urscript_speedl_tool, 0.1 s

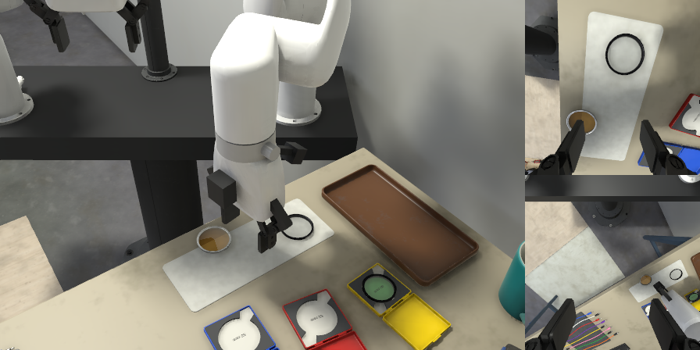R -226 340 657, 0 100 0, 100 0 0, 89. L -20 562 519, 0 100 0, 70 0 -72, 70. Camera 626, 0 67 74, 100 0 0

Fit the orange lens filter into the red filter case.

speedl(in_tool([0.000, 0.000, 0.000, 0.00, 0.00, 0.00]), a=5) # right
rq_move(0) # right
speedl(in_tool([-0.060, -0.114, 0.033, 0.02, -0.03, 0.28]), a=5) # left
rq_move(53) # left
